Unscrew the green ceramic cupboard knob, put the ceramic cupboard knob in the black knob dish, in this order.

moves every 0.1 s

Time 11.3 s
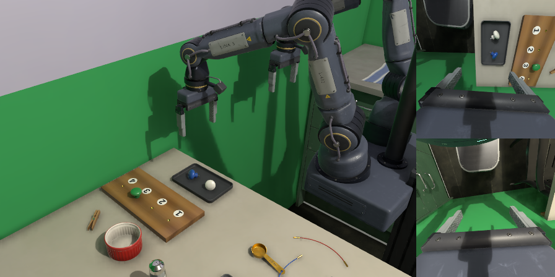C532 R565634557500600500427500432110e639550557 L492640495500600500427500432110e557553463

R502499500 L501499500500500500487
L494501494500507500500
L482505485500517500473
L467510474500528500500
L457514467500536500460
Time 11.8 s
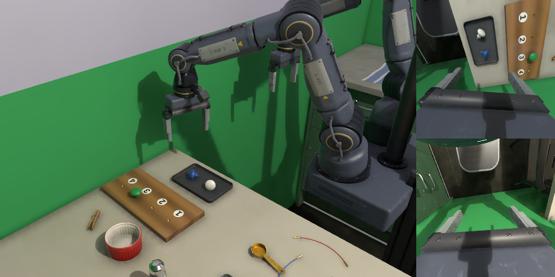C532 R565634557500600500427500432110e639550557 L482643488501600500410501456110e552555464

R501500500 L452517463500542501500
L451519462500544501460
L451521462500544501460
L452524464500543501468
L456527467500541501500
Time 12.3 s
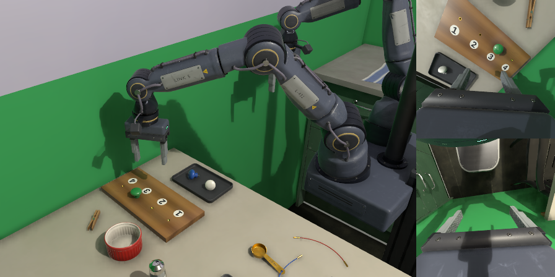C532 R565634557500600500427500432110e639550557 L456655469501600500405501531067e532570463

L464529472500537501500
L475526480500529501500
L484523487500522501500
L493515495500514501500
L498509498500507501500
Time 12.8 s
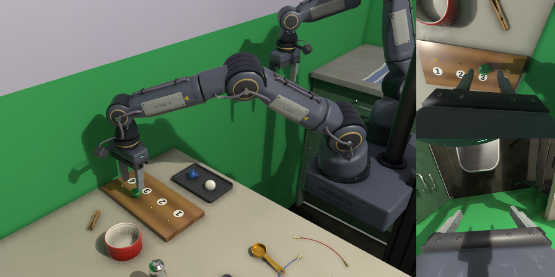C532 R565634557500600500427500432110e639550557 L446667462501600500425500567055e521585460

hold
hold
L501499501
hold
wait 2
L502498500
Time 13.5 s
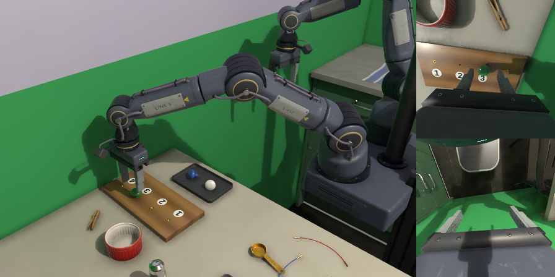C532 R565634557500600500427500432110e639550557 L446667462500600500426500567054e521585459

L503497500500501500500
hold
hold
hold
L504503500500511500500
L506508501500522500500
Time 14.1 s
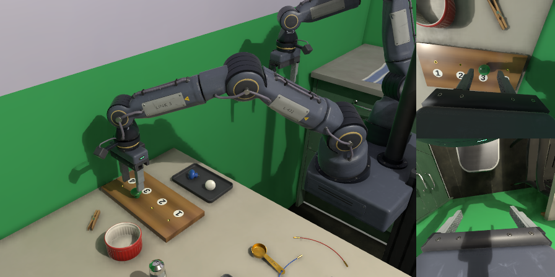C532 R565634557500600500427500432110e639550557 L446667462500600500430500571055e521585459

L506512501500529501500
L504512501500530501500
L502512500499530500500
L501510500499526500500
L501508500500517500500
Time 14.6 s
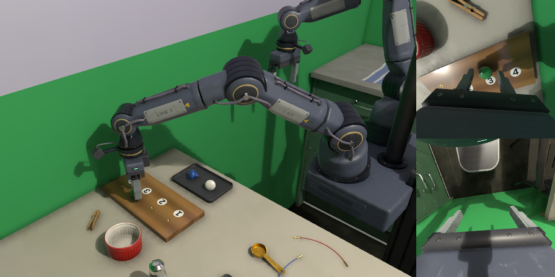C532 R565634557500600500427500432110e639550557 L448674462500600499473501596055e521587457

L502505500500508500471
hold
L501500500
hold
hold
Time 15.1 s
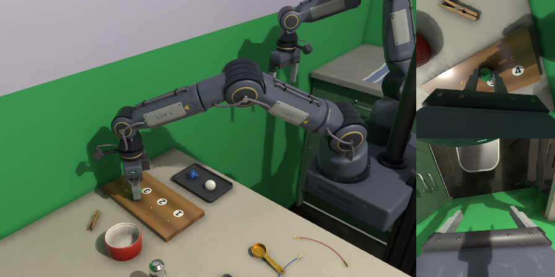C532 R565634557500600500427500432110e639550557 L447676462500600499480501598031e520588456

L502499500
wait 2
L502500500
L502501500501496500500
L502501500501475501500
L502501500500452501500
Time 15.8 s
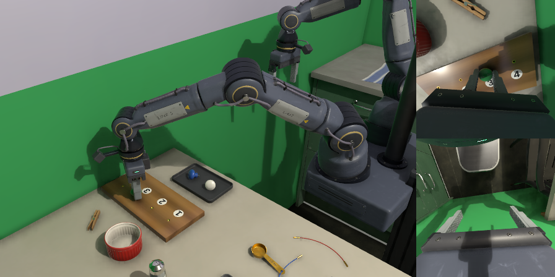C532 R565634557500600500427500432110e639550557 L447676462500600500467500594031e520587457

L502501500500440500500
L502501500500437500500
L502501500500437500500
L502501500500436500500
L502501499500435500500
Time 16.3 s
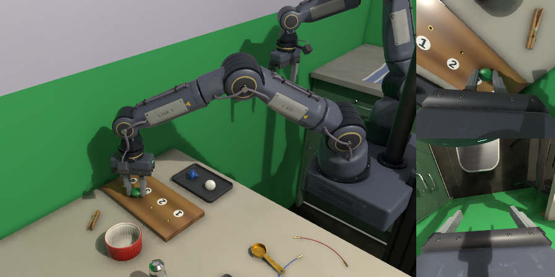C532 R565634557500600500427500432110e639550557 L447676462500600500400500503031e520586462

L502501499500436500500
L502501499500436500500
L502501500500436500500
L502501500500436500500
L503502500500437500500
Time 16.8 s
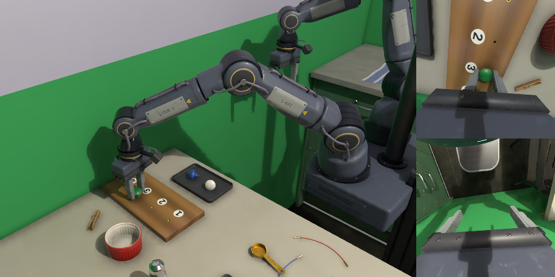C532 R565634557500600500427500432110e639550557 L447676462500600500454500411031e519585468

L503502500500437500500
L503502500500436500500
L503502500500435500500
L502502500500436500500
L502502500500436500500
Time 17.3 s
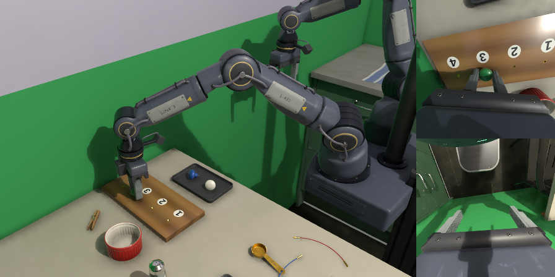C532 R565634557500600500427500432110e639550557 L447676462500600499559500419031e519586474

L502502500501435500500
L502502500500435500500
L502502501500436500500
L502502501500435501500
L502502501500435501500
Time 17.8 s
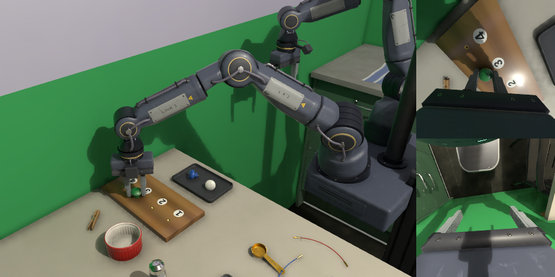C532 R565634557500600500427500432110e639550557 L447676462500600500598501520031e518587480

L502502501500436500500
L502502501500437500500
L502502500500437500500
L502502500500440500510
L501502500500461500500
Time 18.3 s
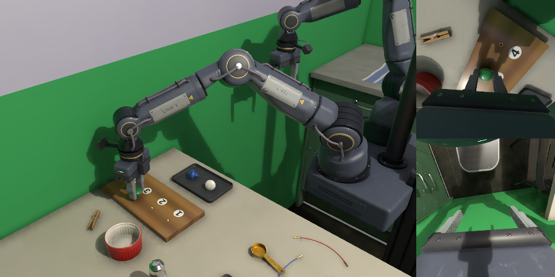C532 R565634557500600500427500432110e639550557 L448676462500600500530500595031e517589485

hold
L501502500500497500500
L501499500500503501500
L502498500500524501500
L502498501500548500500
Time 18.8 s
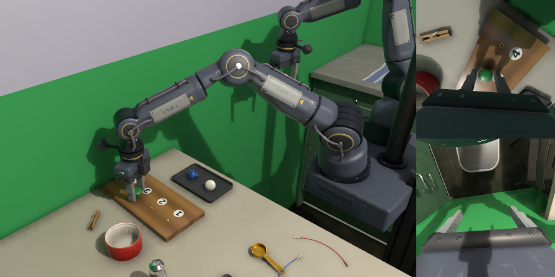C532 R565634557500600500427500432110e639550557 L448676462500600500545500589041e518589485

L501497500500561500500
L501495500500563500500
L502496500500563500500
L502498500500564500500
L501499500500562500500
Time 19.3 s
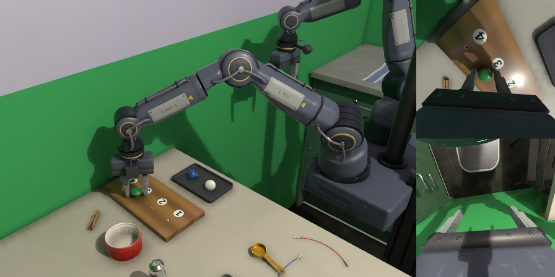C532 R565634557500600500427500432110e639550557 L448676462500600500600500499041e519587479

L501499500500563500500
L501498500500564500500
L502498500499563500500e500499492
L502499500499563500500
L501499500500563500500
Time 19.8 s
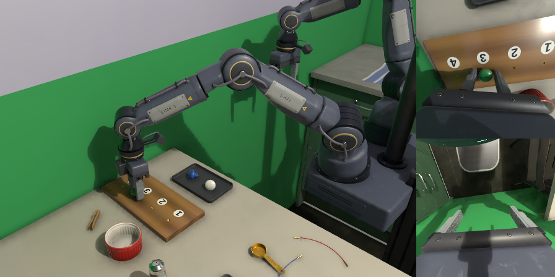C532 R565634557500600500427500432110e639550557 L448676462500600499542500409041e519585474

L501499499500562500500
L501499499500563500500
L502499500500564499500
L501499500500564500500
L502499500500562500500
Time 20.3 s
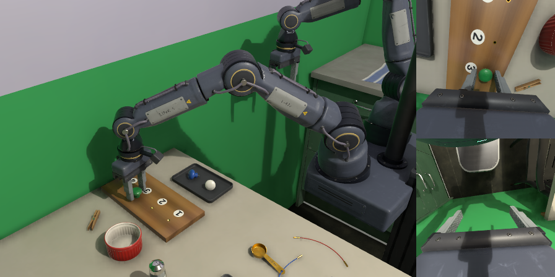C532 R565634557500600500427500432110e639550557 L447676462500600500445500417041e520585467

L502499500500562500500
L502498501499563500500
L501498500499563500500
L501499500500562500500
L501499499500564500500
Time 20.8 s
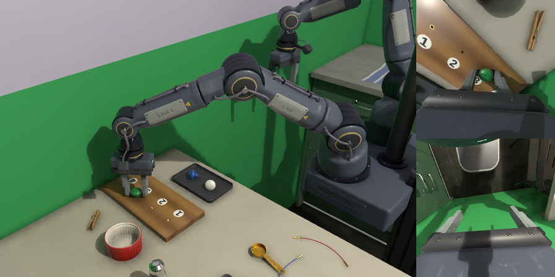C532 R565634557500600500427500432110e639550557 L448676462500600500403500524041e520586462

L501499500500564500500
L502498501500562500500
L502499500500563500500
L501499500500559500485
L501499500500539500500
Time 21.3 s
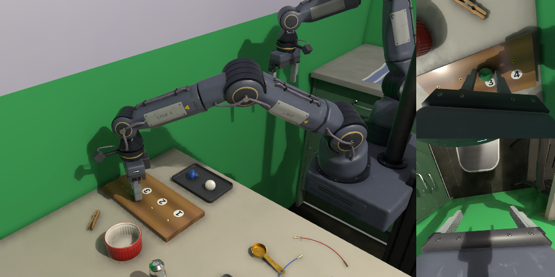C532 R565634557500600500427500432110e639550557 L448675462500600500475500597039e521587456

L501499500500516500500
hold
hold
hold
L502499500500475500500
L502499500500450500500
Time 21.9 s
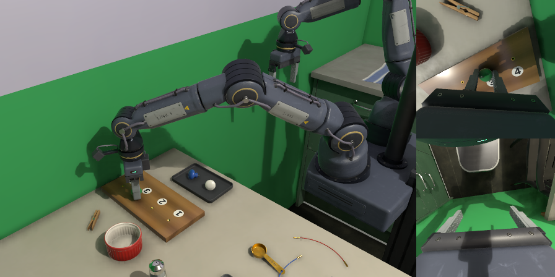C532 R565634557500600500427500432110e639550557 L447675462500600500468500595031e520587456

L502499500500438500500
L502500500500438501500
L502500500500437501500
L502500500500437500500
L501499500500437500500
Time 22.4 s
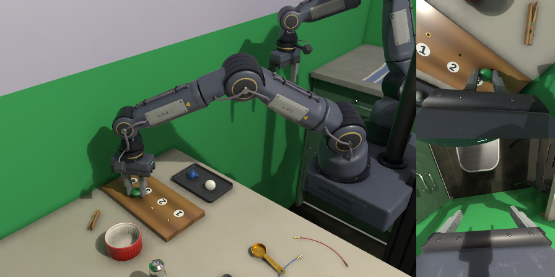C532 R565634557500600500427500432110e639550557 L448676462500600500401500513031e520586461

L501499500500437500500
L501500500500438500500
L502500500500438501500
L502500500500436501500
L502500500500437500500
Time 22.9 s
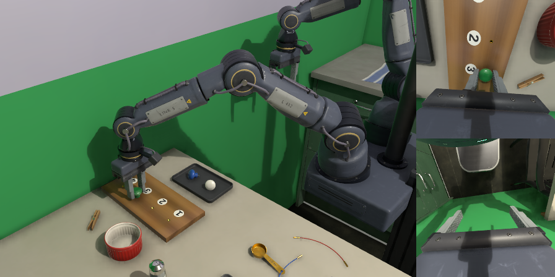C532 R565634557500600500427500432110e639550557 L448675462500600500445499417031e520585467

L501500500500437500500
L501500500500437500500
L501500500500437501500
L501500500500438501500
L501500500500438501500
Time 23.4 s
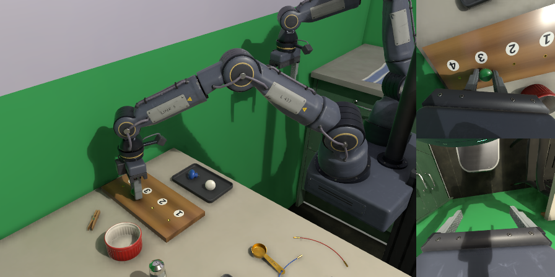C532 R565634557500600500427500432110e639550557 L448675462500600499551500414031e519586473

L501500500500437500500
L501500500500437501500
L501500500500438501500e498504515
L501500500500437501500
L501500500500436501500
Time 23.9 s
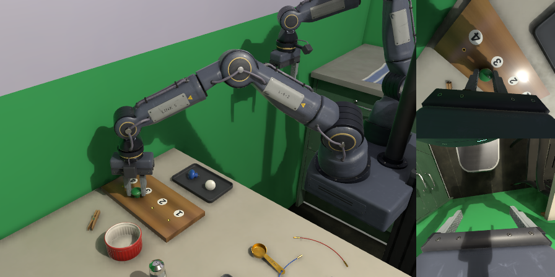C532 R565634557500600500427500432110e639549557 L448675462500600500600500509031e518587480

L501500500500436501500
L501500500500437501500
L501500500500438501500
L501500500500442501510
L501500500500463501500
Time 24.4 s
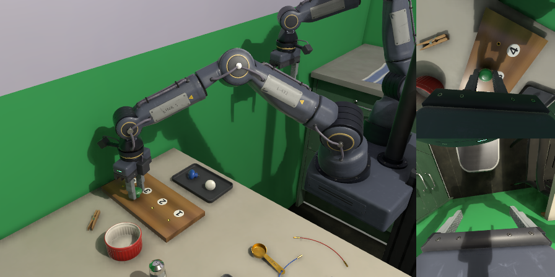C532 R565634557500600500427500432110e639549557 L448675462500600500536500593031e518589485

L501500500500485500500
hold
hold
hold
L502498500500505501500
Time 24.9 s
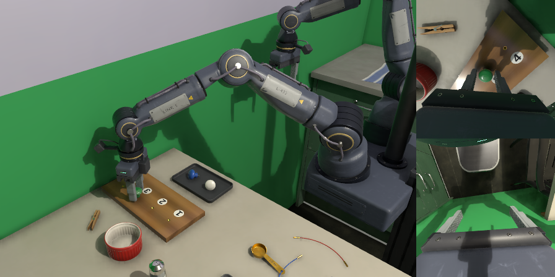C532 R565634557500600500427500432110e639549557 L448676462500600500523500597041e517590486

L502498500500525500500
L501498500499548500500
L501498500499561500500
L501498500500563500500
L502498500500563500500
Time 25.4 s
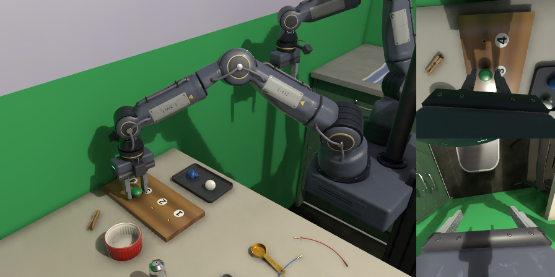C532 R565634557500600500427500432110e639549557 L448676462500600499585500552041e518588482

L501498499500564500500
L501498500500562500500
L501499500500562500500
L502499500500564500500
L502499500500563499500
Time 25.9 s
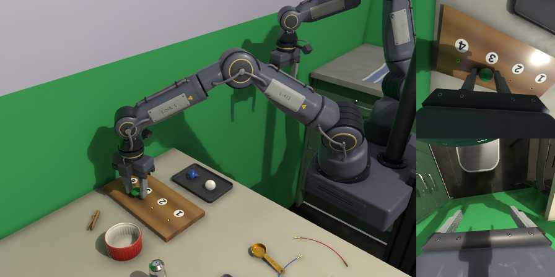C532 R565634557500600500427500432110e639549557 L448675462499600500583500445041e519585475

L501499500500562499500
L501499500500563500500
L502498500500562500500
L502498500500563500500
L501499500500564500500
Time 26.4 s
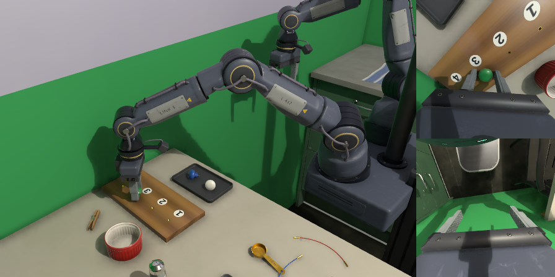C532 R565634557500600500427500432110e639549557 L448675462500600500487500401041e519585469

L501499500500563500500
L502499500500563500500
L502499500499562500500e501501493
L501499500500563500500
L501498500500563500500
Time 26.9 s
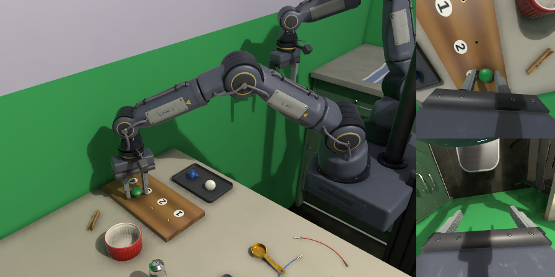C532 R565634557500600500427500432110e639550557 L448675462500600500405500469041e520586464

L501499499500563500500
L502499500500563500500
L502499500500564500500
L501498500500563500500
L501498500500563500500
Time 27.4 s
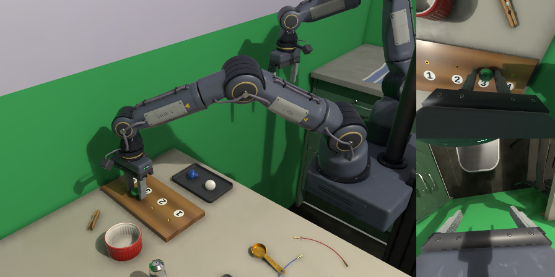C532 R565634557500600500427500432110e639549557 L448675462500600500424500564041e520587458

L501499500500558500485
L502499500500538500500
L502499500500516500500
hold
hold
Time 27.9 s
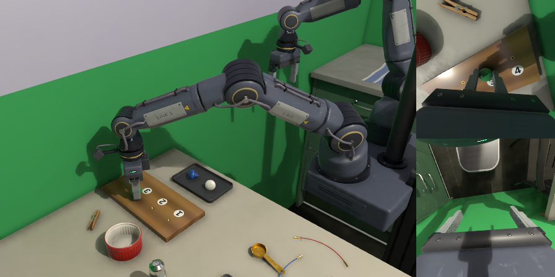C532 R565634557500600500427500432110e639549557 L448675462500600500480500598031e520587456

L501499500
hold
hold
L501499500500475501500
L501500500500450501500
L501500500500438501500
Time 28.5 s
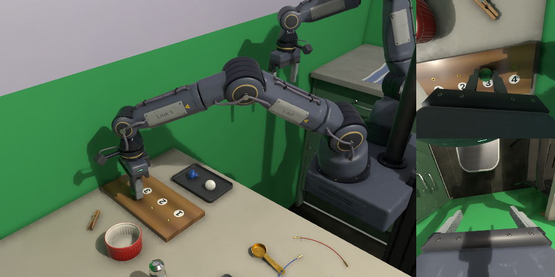C532 R565634557500600500427500432110e639549557 L448675462500600500440500580031e520587457

L501500500500437500500
L501500500500437500500
L501500500500437501500
L501500500500436501500
L501500500500436501500
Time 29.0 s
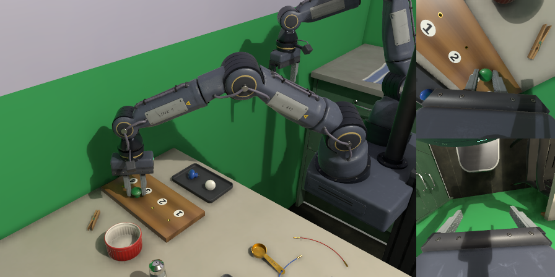C532 R565634557500600500427500432110e639550557 L448675462500600500400500492031e520586463

L501500500500436501500
L501500500500437501500
L501500500500436500500
L501500500500436500500
L502500500500437501500
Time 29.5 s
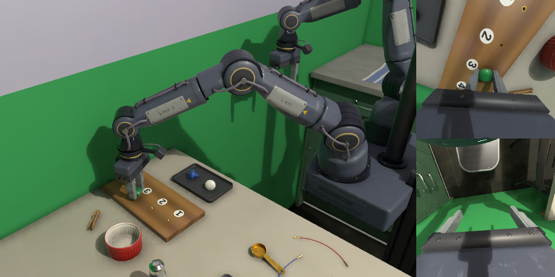C532 R565634557500600500427500432110e639550557 L448675462500600500465500406031e519585468

L502500500500437501500
L502500500500437500500
L502500500500436500500
L502500500500437500500
L501500500500438501500
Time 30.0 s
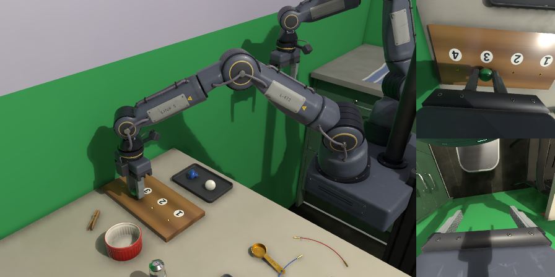C532 R565634557500600500427500432110e639550557 L448675462500600499570500428031e519586474

L501500500500438501500
L501500500500436501500
L501500500501437501500
L501500500501437501500
L501500500500438501500e498506515
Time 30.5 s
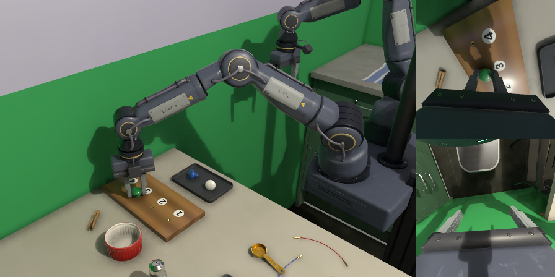C532 R565634557500600500427500432110e639550557 L448675462500600500591500541031e518587480

L501500500500436500500
L501500500500436500500
L501500500500441501510
L501500500500463500500
L501500500500485500500
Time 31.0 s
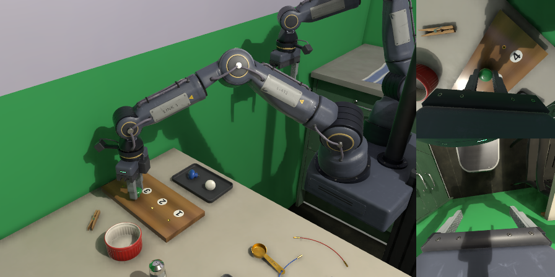C532 R565634557500600500427500432110e639550557 L448675462500600500524500597031e517590486

hold
hold
L502499500
L502498500500505500500
L502498500500526500500
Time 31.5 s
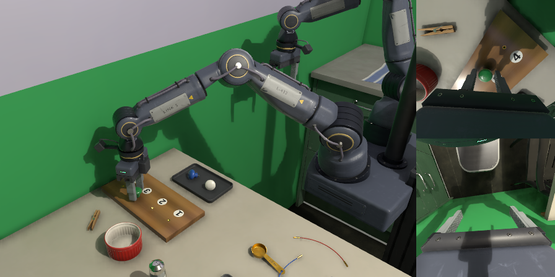C532 R565634557500600500427500432110e639550557 L448675462500600500529500596041e517590486

L502499500499548500500
L501498500499560500500
L501497500500563500500
L501497500500564500500
L502499499500564500500
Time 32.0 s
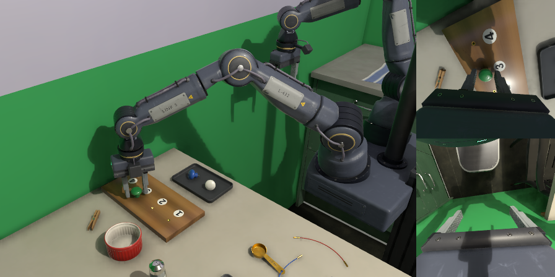C532 R565634557500600500427500432110e639550557 L448675462500600499598500522041e518587481

L502499500500564500500
L501499500500564499500
L501498500500563500500
L501499500500563500500
L502499500500564500500
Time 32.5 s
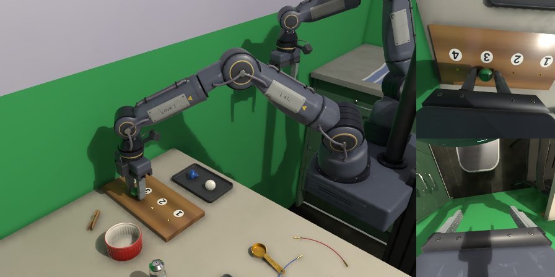C532 R565634557500600500427500432110e639550557 L448675462500600500561500421041e519585474

L502499500500564499500
L502498500500563500500
L501498500500563500500
L501499500500563500500
L501499500500563500500
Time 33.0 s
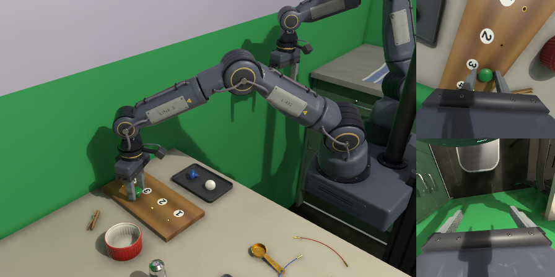C532 R565634557500600500427500432110e639550557 L448675462500600500455500411041e520585468

L502499500500563500500
L502499500499562500500
L501499500499564500500
L501498500500563500500
L501498500500564500500
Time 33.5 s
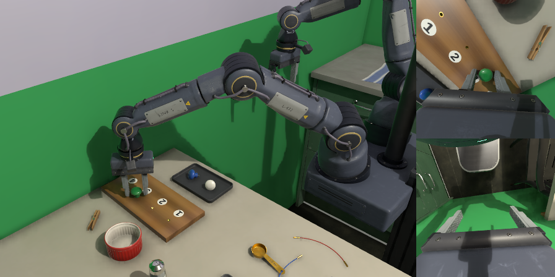C532 R565634557500600500427500432110e639550557 L448675462500600500400500502041e520586462

L501499500500563500500
L502499500500562500500
L502499500500562500500
L501499500500564500500
L501499500500560500485
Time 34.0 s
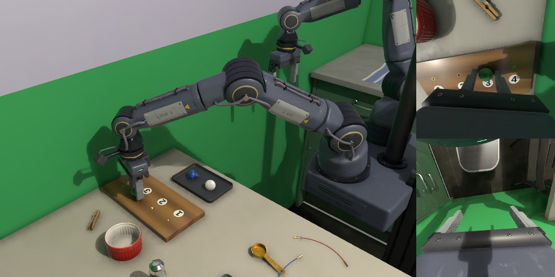C532 R565634557500600500427500432110e639550557 L447675462500600500458500591041e520587457

L501499500500538500500
hold
L502499500500502500500
hold
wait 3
L502499500500475500500
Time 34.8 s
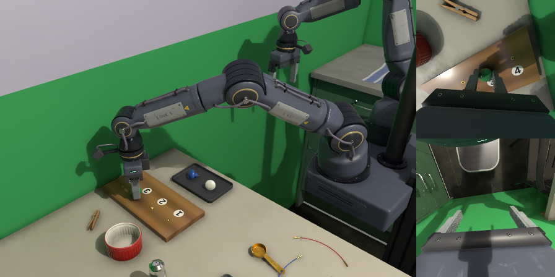C532 R565634557500600500427500432110e639550557 L447675462500600500480500598031e521588455

L502499500500450500500
L502499500500437500500
L501499500500436501500
L501499500500438501500
L501499500500437501500
